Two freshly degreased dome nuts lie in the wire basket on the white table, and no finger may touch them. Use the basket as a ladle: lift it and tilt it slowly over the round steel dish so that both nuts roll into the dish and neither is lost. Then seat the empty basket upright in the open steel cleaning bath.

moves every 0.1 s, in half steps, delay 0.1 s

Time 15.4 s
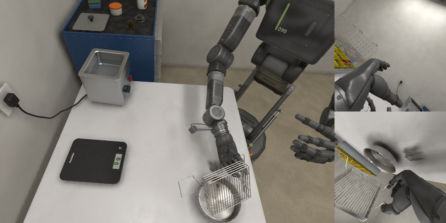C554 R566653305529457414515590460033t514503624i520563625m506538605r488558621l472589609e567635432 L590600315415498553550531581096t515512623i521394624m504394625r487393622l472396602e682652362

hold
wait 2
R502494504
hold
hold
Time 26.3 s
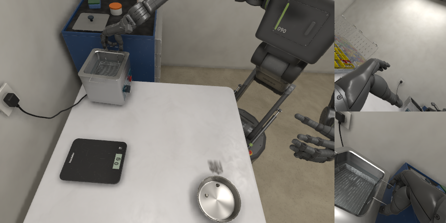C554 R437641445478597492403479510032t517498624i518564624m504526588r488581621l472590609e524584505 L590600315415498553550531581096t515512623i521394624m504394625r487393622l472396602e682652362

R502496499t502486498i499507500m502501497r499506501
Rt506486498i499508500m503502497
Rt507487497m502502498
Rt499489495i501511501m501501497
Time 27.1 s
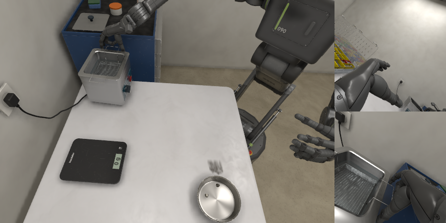C554 R437641445478597492403479510062t517479620i520584626m505529579r487587622l472590609e524584505 L590600315415498553550531581096t515512623i521394624m504394625r487393622l472396602e682652362

Rt499501501i501504500m500502497
Rm500502496
hold
Rm500502497
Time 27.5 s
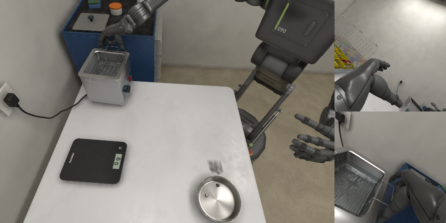C554 R437641445478597492403479510065t515481620i521590625m505531574r487587622l472590609e524584505 L590600315415498553550531581096t515512623i521394624m504394625r487393622l472396602e682652362

Rm500502497
R504490500t500515504i500507500m500518534r500511500l500509497
R506480504t500510503i500510500m499564554r501513500l501509496
R509464505t500504502i500514499m499564547r501514500l500512494
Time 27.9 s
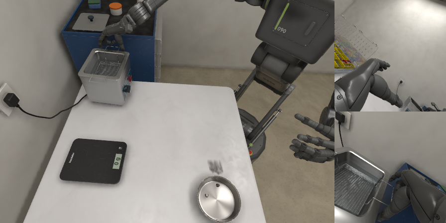C554 R437640445478597492403479510063t515488623i521594626m504538593r487593622l472594608e524584505 L590600315415498553550531581096t515512623i521394624m504394625r487393622l472396602e682652362

R513452505m501554520r500508500l499509495
R517446503i500505499m498529501r500507500l499506497e506478517
R523430503t500499500m499513499l499505497
R533424500m499506499
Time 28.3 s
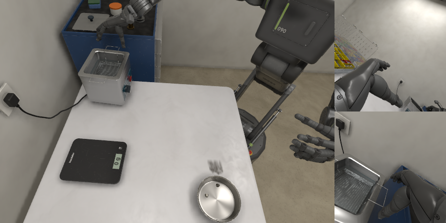C554 R440630446477597492403478510096t515488623i521606624m504604625r488606622l473601604e525581508 L590600315415498553550531581096t515512623i521394624m504394625r487393622l472396602e682652362

R541426499m500501500
R548436498
R548450498
R540464497
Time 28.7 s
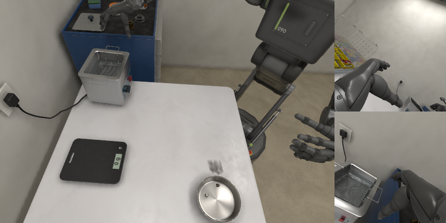C554 R448616446477597491403478510096t515488623i521606624m504607625r488607622l473601604e527577513 L590600315415498553550531581096t515512623i521394624m504394625r487393622l472396602e682652362

R531476497
R521484497
R511492499
hold
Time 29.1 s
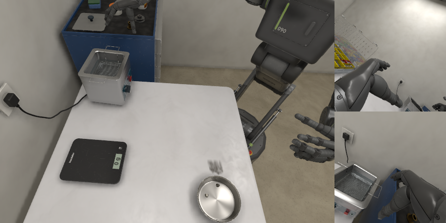C554 R453612446477597492403478510096t515488623i521606624m504607625r488607622l473601604e529577516 L590600315415498553550531581096t515512623i521394624m504394625r487393622l472396602e682652362

hold
hold
hold
R502498499
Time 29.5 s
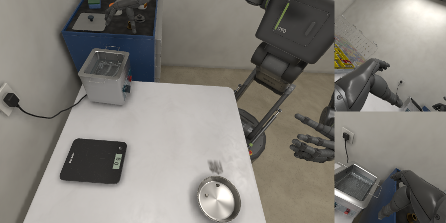C554 R453612446478597492403479510096t515488623i521606624m504607625r488607622l473601604e529577516 L590600315415498553550531581096t515512623i521394624m504394625r487393622l472396602e682652362

R502500499
hold
hold
hold
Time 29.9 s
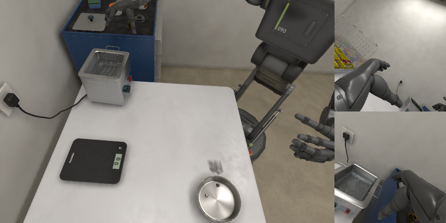C554 R453612446478597492403479510096t515488623i521606624m504607625r488607622l473601604e529577516 L590600315415498553550531581096t515512623i521394624m504394625r487393622l472396602e682652362

hold
hold
hold
hold
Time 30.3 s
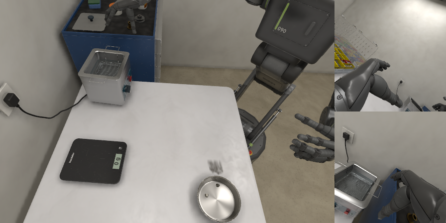C554 R453612446478597492403479510096t515488623i521606624m504607625r488607622l473601604e529577516 L590600315415498553550531581096t515512623i521394624m504394625r487393622l472396602e682652362

hold
hold
hold
hold
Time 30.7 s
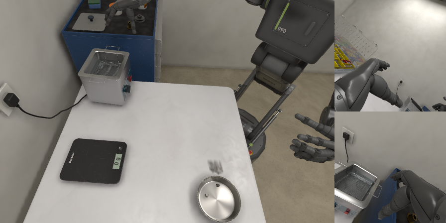C554 R453612446478597492403479510096t515488623i521606624m504607625r488607622l473601604e529577516 L590600315415498553550531581096t515512623i521394624m504394625r487393622l472396602e682652362

done
